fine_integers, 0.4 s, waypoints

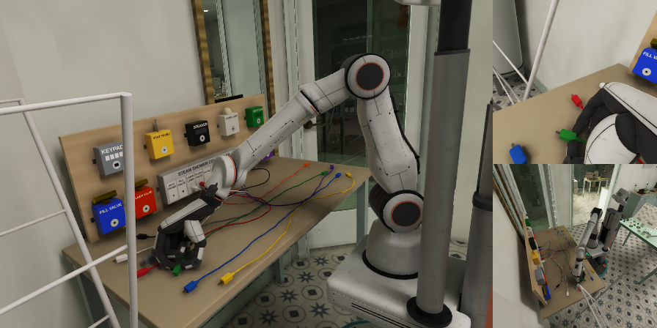R 460 448 -2, -22 36 -91, 85 53 0, 1, tips 25 49 154, 26 83 156, 9 61 104, -14 57 93, -30 56 84. Base. Camera -161 821 485, 65 -70 -30, -75 -65 -10
45973,44756,-235,-13367,-24024,-2984,122,2464,4946,15393,2553,8254,15640,882,6142,10422,-1410,5724,9298,-3006,5562,8382,0,0,0

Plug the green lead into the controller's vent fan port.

45935,44723,-337,-13425,-24003,-3006,0,2584,6217,14912,2795,7098,15051,889,6158,9600,-1400,5759,8581,-2894,5669,7804,76,5,2
